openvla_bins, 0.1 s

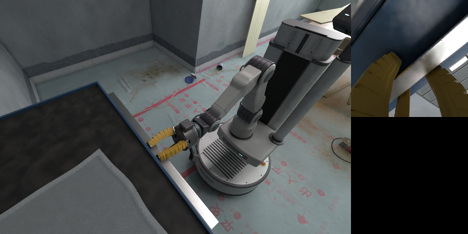R -65 112 498, -78 39 -49, 58 17 -80, 39. Camera 1372, 2 -66 -75

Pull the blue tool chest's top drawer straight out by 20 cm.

128 128 129 129 128 128 0
